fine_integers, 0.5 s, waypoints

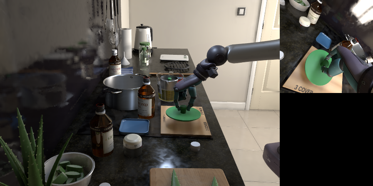R 525 -117 82, 0 0 -100, 95 -31 0, 10, tips 16 28 124, 16 61 125, 6 45 63, -10 42 56, -22 42 51. Base. Camera 900 782 520, -20 -91 -37, -98 22 0
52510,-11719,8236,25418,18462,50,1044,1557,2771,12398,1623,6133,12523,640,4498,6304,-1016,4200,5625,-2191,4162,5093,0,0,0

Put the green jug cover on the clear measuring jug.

51900,-20525,17638,26687,16559,43,0,1704,4540,11898,1851,4449,11945,639,4498,6293,-1012,4247,5582,-2155,4171,5069,2,0,0
